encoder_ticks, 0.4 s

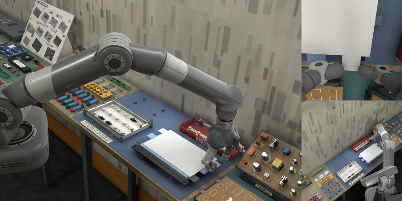R joints 16 55 9 65 -28 71 -55, 745 -138 34, 0 0 -100, 88 48 0, 22, tips 0 -25 158, 30 116 164, 0 20 160, -30 117 164. Torso joints 695. Base. Camera 222 -1080 899, 23 83 -50, 97 -25 3
2233,2672,2148,2789,1731,2860,1420,22,0,-25,158,30,116,164,0,20,160,-30,117,164,695,0,0,2048

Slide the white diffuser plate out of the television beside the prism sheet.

2232,2673,2148,2790,1731,2858,1420,34,0,-30,158,30,120,161,0,28,160,-30,122,159,695,0,0,2048
